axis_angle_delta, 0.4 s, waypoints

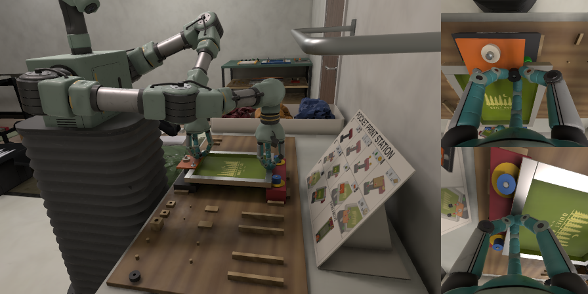R 625 11 98, 1 0 -100, -95 31 -1, 0, tips 0 -7 147, 6 2 147, -5 3 147. L 366 66 104, 0 0 -100, -50 87 0, 18, tips 0 17 145, 11 -13 145, -16 -2 145. Base. Camera 661 -829 521, -21 90 -39, 98 21 -6

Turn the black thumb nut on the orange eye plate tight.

right position: -0.1 0.0 -0.5; rotation: -0.43 0.83 0.36 0.2; gripper: 1.3; thumb: 0.0 1.6 -0.9; index: -2.1 -1.1 -1.4; middle: 2.1 -1.2 -1.4
left position: -0.1 -0.1 0.0; rotation: 0.00 0.00 1.00 18.6; gripper: 2.5; thumb: 0.0 0.4 0.0; index: 0.4 -0.2 0.0; middle: -0.4 -0.2 0.0
base: 0.0 0.0 0.0
